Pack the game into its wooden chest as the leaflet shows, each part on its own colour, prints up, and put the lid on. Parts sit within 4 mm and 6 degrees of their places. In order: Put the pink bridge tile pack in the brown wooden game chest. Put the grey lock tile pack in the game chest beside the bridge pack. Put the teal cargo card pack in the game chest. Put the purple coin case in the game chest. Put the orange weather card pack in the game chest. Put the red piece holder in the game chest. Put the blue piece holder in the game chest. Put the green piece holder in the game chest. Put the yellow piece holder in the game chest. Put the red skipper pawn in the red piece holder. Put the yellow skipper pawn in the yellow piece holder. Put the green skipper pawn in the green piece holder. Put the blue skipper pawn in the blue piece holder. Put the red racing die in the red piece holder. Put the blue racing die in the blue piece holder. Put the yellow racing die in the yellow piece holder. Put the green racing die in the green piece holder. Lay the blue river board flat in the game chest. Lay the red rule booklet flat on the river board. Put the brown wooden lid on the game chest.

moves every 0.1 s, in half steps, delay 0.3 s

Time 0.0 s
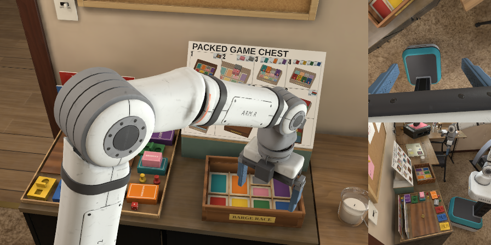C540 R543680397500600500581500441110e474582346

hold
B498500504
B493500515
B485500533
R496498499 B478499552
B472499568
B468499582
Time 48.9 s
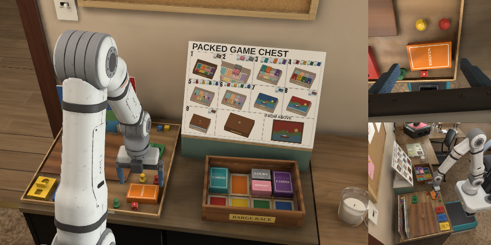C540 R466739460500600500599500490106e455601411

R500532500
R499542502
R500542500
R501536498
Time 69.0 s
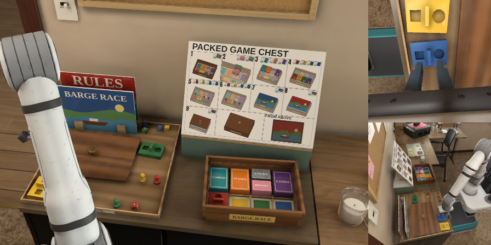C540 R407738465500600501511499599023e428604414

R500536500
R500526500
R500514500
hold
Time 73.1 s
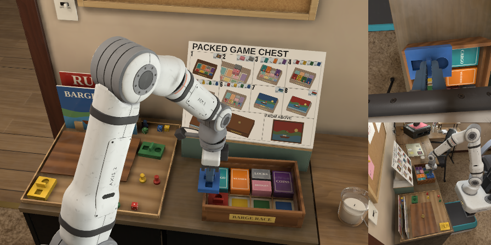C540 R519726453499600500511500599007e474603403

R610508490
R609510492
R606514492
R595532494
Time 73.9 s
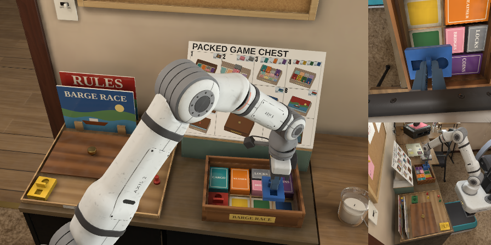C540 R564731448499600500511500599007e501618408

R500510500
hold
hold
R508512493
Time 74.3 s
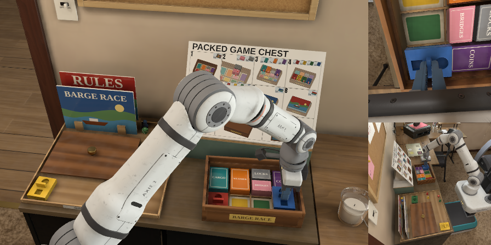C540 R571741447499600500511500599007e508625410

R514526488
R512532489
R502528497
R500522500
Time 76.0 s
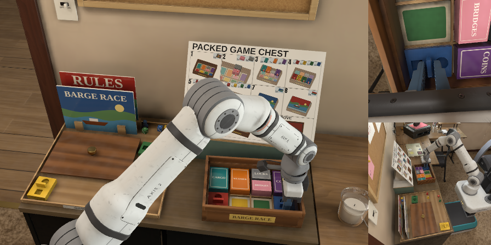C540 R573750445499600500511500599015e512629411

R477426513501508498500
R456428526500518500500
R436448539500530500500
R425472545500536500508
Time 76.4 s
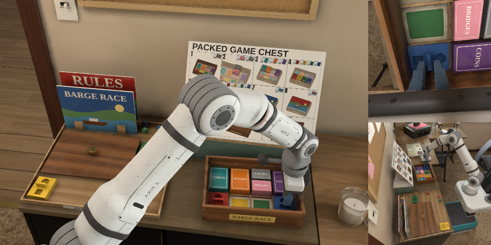C540 R572742446500600500511500599015e510626409

R419492548500538500500
R417498549500538500500
R419502548500538503500
R420500549502538501500
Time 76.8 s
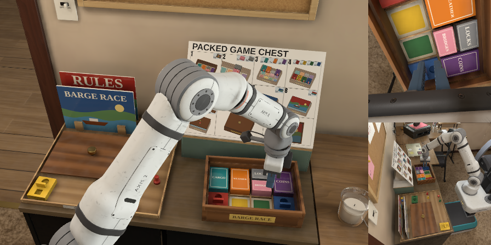C540 R559732454500600500533500595015e499618410

R420502549500540500500
R417502549500540500500
R419502548502538501500
R420500549502538501500
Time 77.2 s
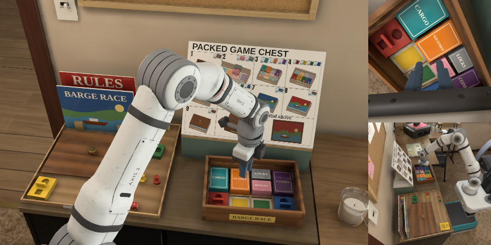C540 R542733465500600500558499582023e491615414

R419500548499538502500
R417502549499538502500
R419502548502538501500
R420500549502540501500
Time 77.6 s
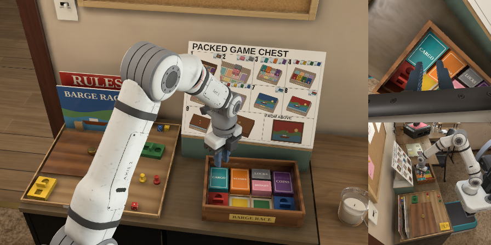C540 R525733476501600500578499562023e483613419

R420500549500540500500
R419502550500538500500
R419502548502538501500
R419500548502538501500
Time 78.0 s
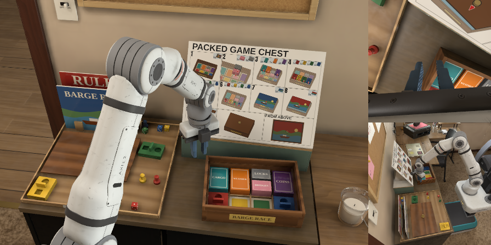C540 R508733486500600500593500538023e475613424

R419500548502538501500
R417502549500538500500
R420504549500538500500
R424508547502538501500
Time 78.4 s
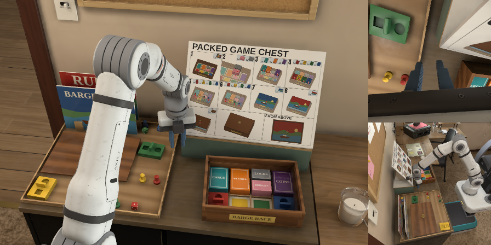C540 R491734497501600500599499511023e467614429

R439516535502532501500
R457522525500524500500
R480516512499514502500
R493506505
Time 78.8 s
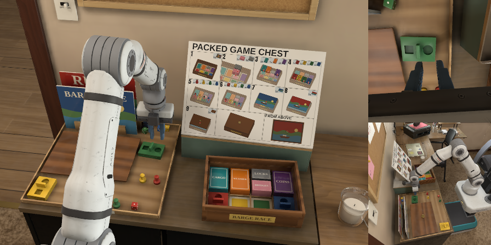C540 R475735507501600500599499483023e460617435

R501500498502500501500
hold
hold
R500516500
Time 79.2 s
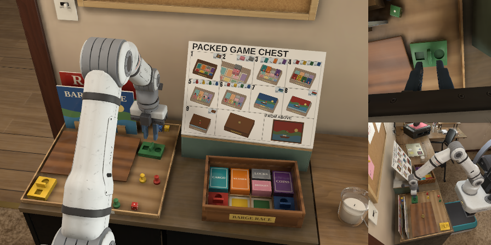C540 R471738510501600500597499475023e457620439

R498532499
R497544500
R500544500
R500536500
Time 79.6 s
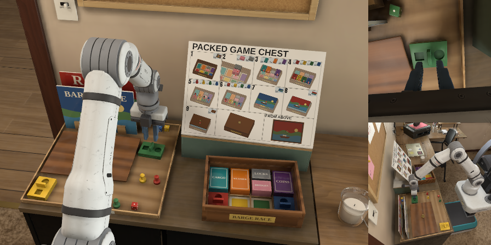C540 R471740510500600500597500475023e457620439

R500526500
R500514500
hold
hold
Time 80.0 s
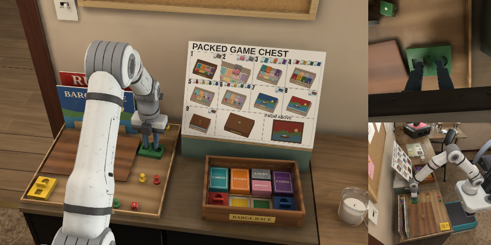C540 R471748510500600500597500475023e458624443

R500498500499500502477
hold
hold
hold
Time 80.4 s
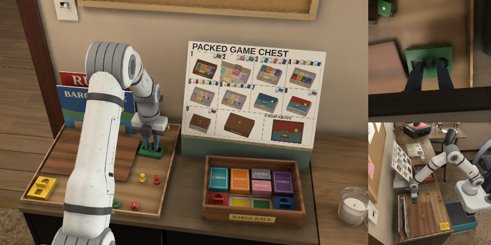C540 R471750510500600500597500475023e458625444

hold
hold
R500496500
R500474500
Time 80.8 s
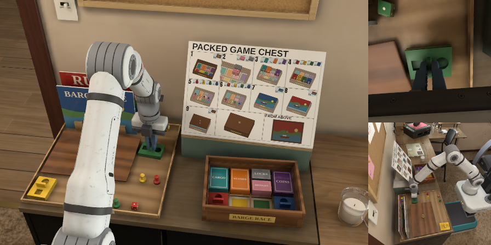C540 R471749510500600500597500475007e458625444

R501446498500498500500
R501418496501488498500
R505408494500478500500
R517408482500468500500
R531420468500464500500
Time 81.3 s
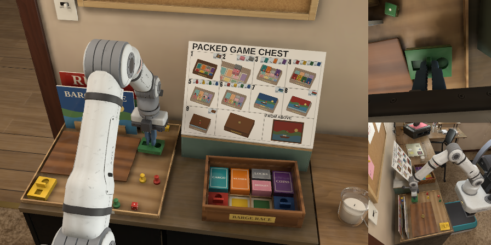C540 R471742510500600500597500477007e458623442

R545444449500462500500
R557470438498462499500
R564494433498462499500
R565506431500460500500
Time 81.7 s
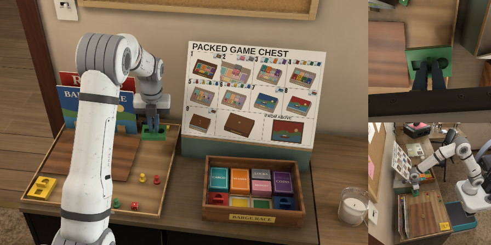C540 R475724505500600501600500500007e458613431

R566512430500460500500
R568514431498462499500
R566514433498462499500
R566514433500460500500
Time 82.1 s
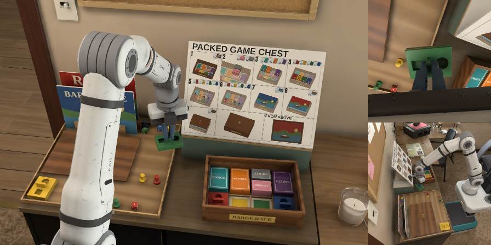C540 R488723490500600501596500528007e462608421

R570514435500460500500
R574514439498462499500
R578514444500462497500
R580514448501462498500
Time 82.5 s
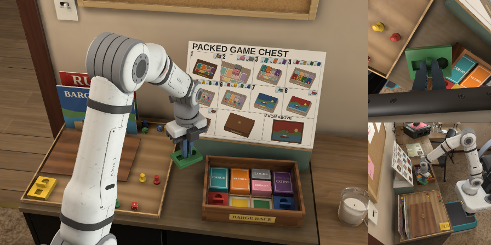C540 R502726476499600501584500554007e468606415

R581516452500460500500
R585516458498460499500
R588518463498460499500
R587516467500462497500
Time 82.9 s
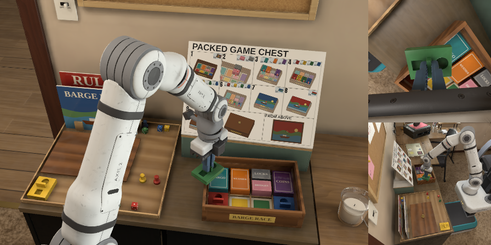C540 R518729464500600501566500575007e475606411

R588518470501462498500
R589518471500462500500
R586520472500462500500
R580524474500464497500
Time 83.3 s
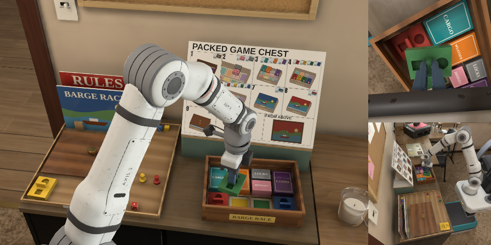C540 R536733456500600500542500591007e485610410

R556526481500472497500
R534526489500480500500
R515516497500490500500
hold
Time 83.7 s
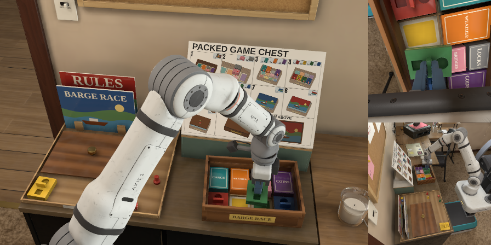C540 R553738450500600500516500599007e496616410

hold
hold
R499512492
R500526484
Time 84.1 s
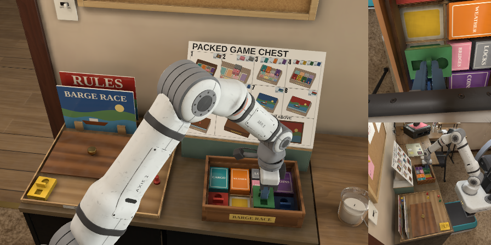C540 R556741449500600500510500600007e500619410

R500530487
R501526496
R500520500
R500516500
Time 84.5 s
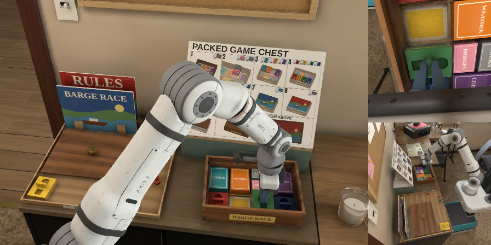C540 R556744447500600500510500599007e501619410

R500510500
hold
hold
hold
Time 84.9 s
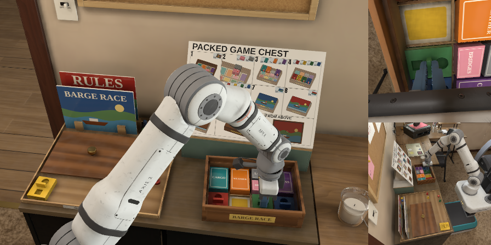C540 R556749447500600500510500599007e503621411

R500500500
R500504500500500500510
R500504500500500500508
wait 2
R499494502
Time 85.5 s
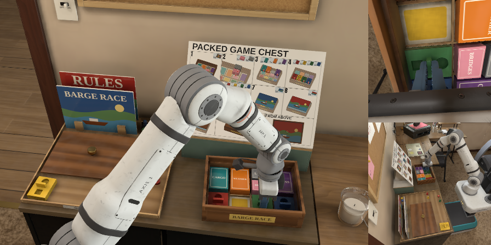C540 R556749447500600500510500599007e504622411

R497470500
R488444498
R455438495500502500500
R418450494
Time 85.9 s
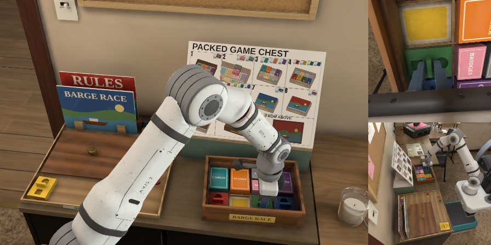C540 R556749447500600500510500599015e504622412

R394470492500502500500
R388486493500502500508
R387496492500504500500
R387496492
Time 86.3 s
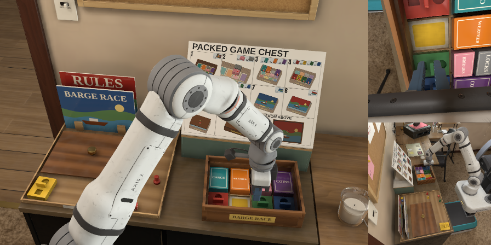C540 R548738447500600500511500599015e494613408

R387496492
R387496492499502502500
R387498492
R387496492500502503500
